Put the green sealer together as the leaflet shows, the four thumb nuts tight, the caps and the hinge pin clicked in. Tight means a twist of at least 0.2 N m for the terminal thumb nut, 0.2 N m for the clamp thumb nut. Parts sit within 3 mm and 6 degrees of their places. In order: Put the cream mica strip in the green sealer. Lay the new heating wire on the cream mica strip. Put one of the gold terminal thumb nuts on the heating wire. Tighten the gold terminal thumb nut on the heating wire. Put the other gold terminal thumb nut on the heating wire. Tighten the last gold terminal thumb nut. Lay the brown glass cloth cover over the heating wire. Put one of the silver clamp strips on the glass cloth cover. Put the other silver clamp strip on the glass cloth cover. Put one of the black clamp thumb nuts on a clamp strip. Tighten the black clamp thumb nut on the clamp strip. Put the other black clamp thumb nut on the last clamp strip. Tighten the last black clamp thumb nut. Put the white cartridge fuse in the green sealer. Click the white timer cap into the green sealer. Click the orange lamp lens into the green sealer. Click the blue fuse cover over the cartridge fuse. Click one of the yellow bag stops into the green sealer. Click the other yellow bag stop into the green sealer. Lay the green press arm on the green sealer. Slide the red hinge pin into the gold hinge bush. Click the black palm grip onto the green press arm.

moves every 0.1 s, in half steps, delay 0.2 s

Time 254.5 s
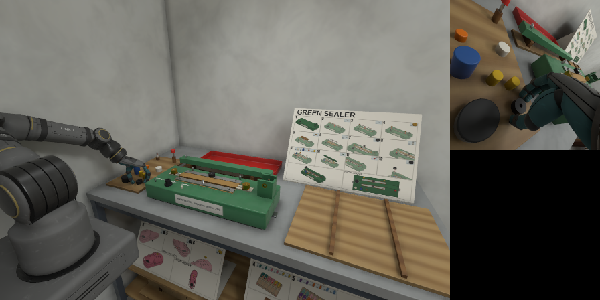C520 R409598456500600500597500523033t512516604i520562605m505562605e354522381

Rt500506500i500497501m500496501
Ri500497501m500496501
Rt500507499i500496500m500495500
Rt500507500i500494500m500494500
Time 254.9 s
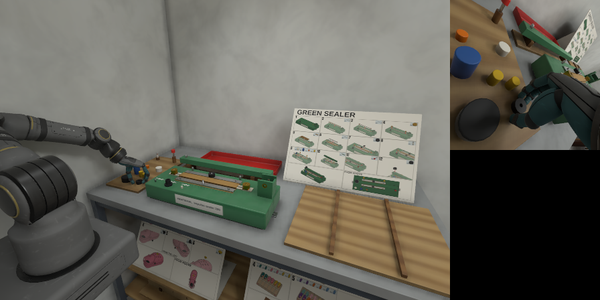C520 R409598456500600500597500523027t512518605i520558605m505556606e354522381

R502502499i500494500m500494500
Rt500501500i500499500m500498500
Rt501505498i499498499m500497498
Rt501510497i499497498m499496497
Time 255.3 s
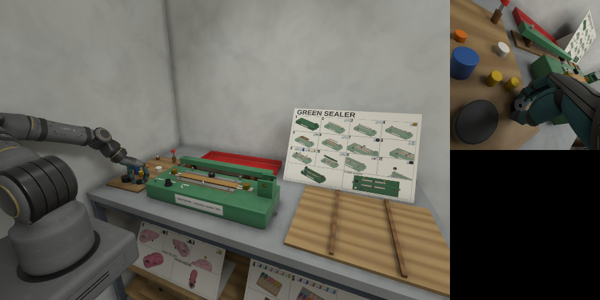C520 R410598456500600500597500523019t512522605i520554606m506553606e354522381

R500496500t502512496i499495498m499494497
R502466499
R504432500501498502500t501509498i499494499m500495499
R517406497501488502500t500507499i499495499m500497500
